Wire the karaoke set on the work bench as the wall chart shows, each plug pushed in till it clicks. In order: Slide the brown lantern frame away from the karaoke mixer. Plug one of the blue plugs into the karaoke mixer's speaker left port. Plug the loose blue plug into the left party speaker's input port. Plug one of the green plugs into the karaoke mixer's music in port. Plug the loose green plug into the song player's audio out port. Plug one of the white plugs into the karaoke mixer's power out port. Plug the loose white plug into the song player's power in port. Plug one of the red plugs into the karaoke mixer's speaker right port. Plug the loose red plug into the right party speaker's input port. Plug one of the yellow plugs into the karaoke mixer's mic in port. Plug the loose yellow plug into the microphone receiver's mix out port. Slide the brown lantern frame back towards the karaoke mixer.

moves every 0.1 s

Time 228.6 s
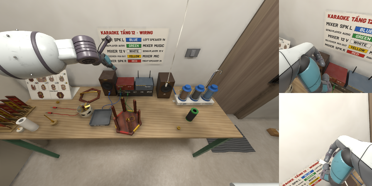C545 R543482387437558552564500577000t526544633i529568635m509555579e646514292 L456577386544582537565500424015t524467633i526417635m509445593e350532289 E500545

hold
Rt504513495i502485489
hold
hold
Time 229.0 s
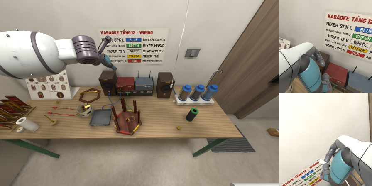C545 R543482387437558552564500577000t526544633i528568635m509555579e646514292 L456577386544582537565500424015t524467633i526417635m509445593e350532289 E500545

hold
hold
hold
hold
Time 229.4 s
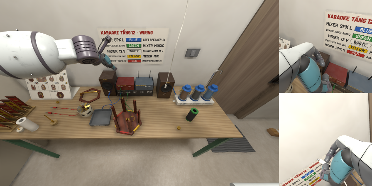C545 R542482387437558552564500577000t527544633i528568635m509555579e646514292 L456577386544582537565500424015t524467633i526417635m509445593e350532289 E500545

hold
hold
hold
hold
